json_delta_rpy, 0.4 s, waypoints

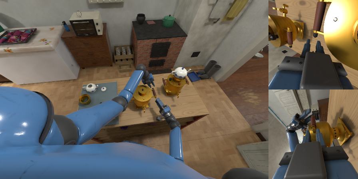R 514 -76 165, 76 65 2, 2 1 -100, 22. L 653 -7 173, 10 -49 -87, -32 81 -50, 23. Base. Head 14 56. Camera 99 18 881, 55 14 -83, 25 -97 0

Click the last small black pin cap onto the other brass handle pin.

{"right": {"position": {"x": 2.1, "y": 5.8, "z": -1.2}, "rotation": {"roll": -0.5, "pitch": 1.4, "yaw": -8.9}}, "left": {"position": {"x": 0.7, "y": -4.0, "z": -9.3}, "rotation": {"roll": 0.5, "pitch": -1.9, "yaw": 1.5}}, "base": {"forward": 0.1, "left": -0.2, "turn_left": 0.0}}
